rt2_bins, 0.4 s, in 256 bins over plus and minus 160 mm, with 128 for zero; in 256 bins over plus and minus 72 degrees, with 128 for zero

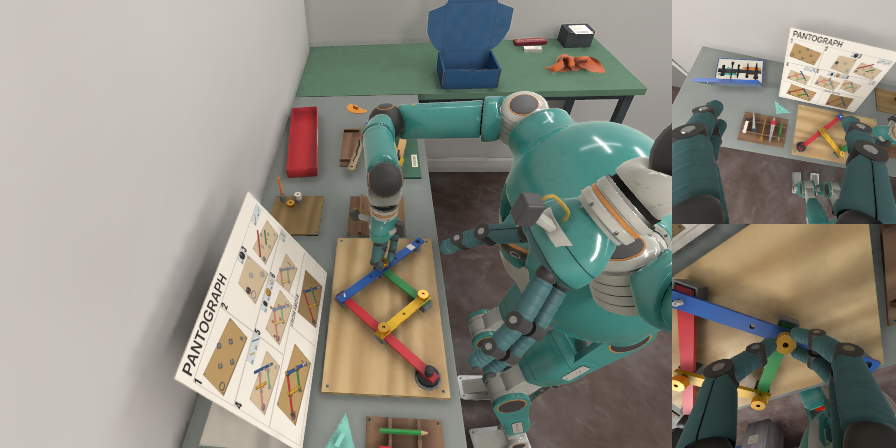R 426 -17 62, 0 2 -100, -46 -89 -2, 14, tips 0 -16 145, 12 15 146, -12 15 146. L 379 376 434, 68 -2 -74, 3 -100 6, 126, tips 0 75 145, 12 -74 147, -12 -74 147. Base. Camera 505 652 809, 3 -73 -68, -100 2 -6

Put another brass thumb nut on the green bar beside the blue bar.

0 129 129 127 128 128 128 254 128 128 128 128 128 128 128 128 128 128 128 128 128 128 128 0 128 128 128 128 128 128 128 128 128 128 128 128
